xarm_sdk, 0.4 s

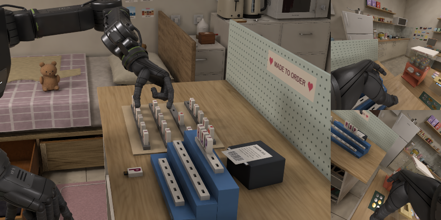R 402 -401 203, 1 10 -100, 98 19 3, 60, tips 13 -11 103, 13 88 104, 5 37 62, -9 34 55, -18 33 50. L 537 -58 278, 1 -71 -70, -100 0 -2, 38, tips 12 -4 105, 13 -74 106, 5 -36 62, -9 -34 55, -18 -33 50. Base. Camera 650 -930 627, -9 92 -38, 99 10 1
right.set_servo_cartesian([401.9, -400.8, 203.0, 178.1, -5.2, 101.4])
right.set_gripper_position(635)
right.move_thumb(12.7, -10.6, 103.2)
right.move_index(13.0, 87.6, 104.3)
right.move_middle(5.0, 36.8, 62.5)
right.move_ring(-8.6, 33.7, 55.3)
right.move_little(-18.0, 32.7, 50.3)
left.set_servo_cartesian([536.7, -58.5, 278.4, -178.1, -45.2, -91.5])
left.set_gripper_position(403)
left.move_thumb(12.4, -4.4, 104.5)
left.move_index(12.7, -74.2, 105.6)
left.move_middle(5.3, -36.4, 62.0)
left.move_ring(-8.5, -33.9, 55.5)
left.move_little(-18.2, -32.6, 50.4)
base.move(0.0, 0.0, 0.0)

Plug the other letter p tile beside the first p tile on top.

right.set_servo_cartesian([445.4, -293.8, 143.2, 171.4, -6.1, 121.3])
right.set_gripper_position(637)
right.move_thumb(12.5, -10.3, 103.3)
right.move_index(13.2, 89.0, 104.2)
right.move_middle(5.0, 36.4, 62.5)
right.move_ring(-8.6, 33.8, 55.2)
right.move_little(-17.8, 32.7, 50.0)
left.set_servo_cartesian([536.8, -58.4, 278.5, -178.0, -45.3, -91.4])
left.set_gripper_position(409)
left.move_thumb(12.4, -4.0, 104.5)
left.move_index(12.7, -74.4, 105.6)
left.move_middle(5.3, -36.4, 62.1)
left.move_ring(-8.6, -34.6, 55.1)
left.move_little(-18.0, -32.5, 50.5)
base.move(-0.1, 0.1, 0.0)
